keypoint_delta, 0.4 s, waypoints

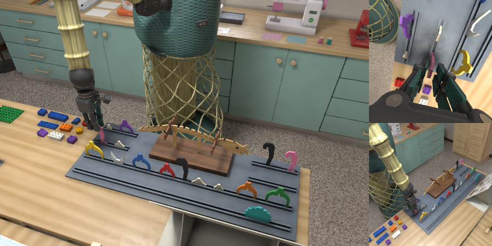R -367 819 934, 1 100 0, -32 0 -95, 22. Base. Camera 935, 0 66 75, 100 1 0

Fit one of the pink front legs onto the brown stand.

R500502500499499500499499500 B500500500
